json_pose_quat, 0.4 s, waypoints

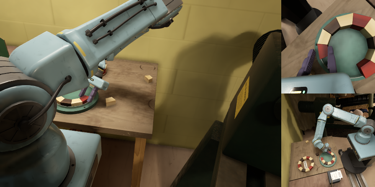R 447 39 42, -56 32 -76, 50 87 0, 35. Camera -157 -213 513, 81 4 -58, 11 -99 8
{"arm": {"position": [0.447, 0.039, 0.042], "rotation": [0.332, -0.242, -0.907, -0.089], "gripper": 0.035}}

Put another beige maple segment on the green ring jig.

{"arm": {"position": [0.449, 0.039, 0.063], "rotation": [0.328, -0.246, -0.907, -0.091]}}
